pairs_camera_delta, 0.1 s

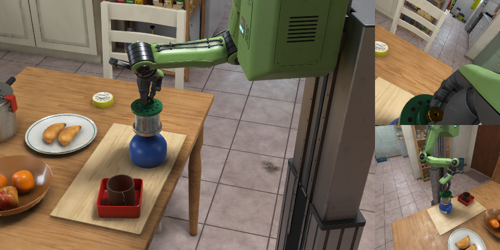R -127 -83 1611, -9 82 57, 31 -52 79, 18, tips 14 30 124, 24 64 125, 6 63 124, -10 42 56. Base. Camera 1086, 1 -83 -56

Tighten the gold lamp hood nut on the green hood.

position x=+0 y=-1 z=+2 rotation rx=+0.1 ry=-1.4 rz=-1.5 grip=+1 thumb thumb_x=-1 thumb_y=-2 thumb_z=+0 index index_x=+0 index_y=+1 index_z=+0 middle middle_x=+1 middle_y=+2 middle_z=+0 ring ring_x=+0 ring_y=-1 ring_z=+0 | base forward=+0 left=+0 turn_left=+0.0
